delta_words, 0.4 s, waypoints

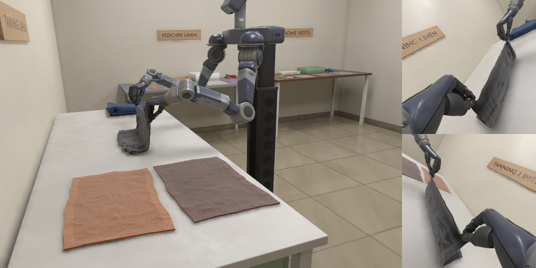R -381 330 1797, -17 90 -39, -38 -43 -82, 0, tips 18 43 126, 22 55 127, 9 57 128, -13 47 121, -28 49 109. L -234 331 1404, -39 90 18, 82 43 -37, 0, tips 16 -45 123, 23 -56 127, 5 -41 121, -12 -47 122, -28 -49 110. Base. Camera 1301, -1 28 96, 100 3 0

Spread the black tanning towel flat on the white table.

R right 34 down 34 away 13 tipaway 1 tipright 1t504547472i496472486m495482490r500500500l501500500 L right 35 down 35 away 13 tipright 2t506462476i495531485m500503497r500500500l500499500 B500500500
